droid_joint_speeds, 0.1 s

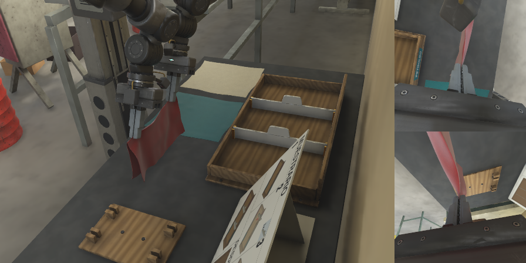R joints 101 35 -139 131 -80 -21 89, 375 -412 188, 5 -47 -88, 99 11 0, 2. L joints 77 -15 -98 92 -58 -23 105, 354 -225 187, 5 -47 -88, -99 -11 0, 2. Torso joints 882. Base. Camera 950 -957 734, -47 66 -58, 85 53 -7

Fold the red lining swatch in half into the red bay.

[0.01, 0.00, 0.00, 0.03, -0.01, 0.00, 0.03, 1.00, 0.00, 0.01, 0.00, 0.04, -0.01, -0.02, 0.03, 1.00, 0.001, 0.000, 0.000, 0.00]
